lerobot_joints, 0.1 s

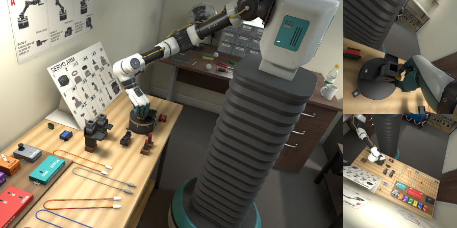R joints -2 50 78 88 -86 -101, 298 -448 96, 0 1 -100, 5 100 1, 9, tips 14 30 125, 15 63 126, 7 45 69, -10 41 62, -21 41 56. Torso joints 450. Base. Camera 1099 76 758, -76 -35 -55, -51 84 17
{"j1.pos": -1.9, "j2.pos": 49.7, "j3.pos": 78.3, "j4.pos": 87.6, "j5.pos": -86.1, "j6.pos": -100.5, "grip.pos": 10, "thumb_x.pos": 14.0, "thumb_y.pos": 29.9, "thumb_z.pos": 124.6, "index_x.pos": 15.3, "index_y.pos": 63.3, "index_z.pos": 126.3, "middle_x.pos": 6.9, "middle_y.pos": 45.1, "middle_z.pos": 69.4, "ring_x.pos": -9.8, "ring_y.pos": 41.2, "ring_z.pos": 62.3, "little_x.pos": -21.2, "little_y.pos": 40.7, "little_z.pos": 56.2, "t1.pos": 450.4, "forward.pos": 0.0, "left.pos": 0.0, "turn_left.pos": 0.0}

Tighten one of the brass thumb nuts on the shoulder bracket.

{"j1.pos": -2.0, "j2.pos": 49.8, "j3.pos": 78.4, "j4.pos": 87.7, "j5.pos": -86.0, "j6.pos": -100.5, "grip.pos": 13, "thumb_x.pos": 17.0, "thumb_y.pos": 25.9, "thumb_z.pos": 124.6, "index_x.pos": 14.3, "index_y.pos": 66.3, "index_z.pos": 126.3, "middle_x.pos": 6.9, "middle_y.pos": 45.0, "middle_z.pos": 68.5, "ring_x.pos": -9.9, "ring_y.pos": 41.2, "ring_z.pos": 61.5, "little_x.pos": -20.9, "little_y.pos": 40.7, "little_z.pos": 56.3, "t1.pos": 450.4, "forward.pos": 0.0, "left.pos": 0.0, "turn_left.pos": 0.0}
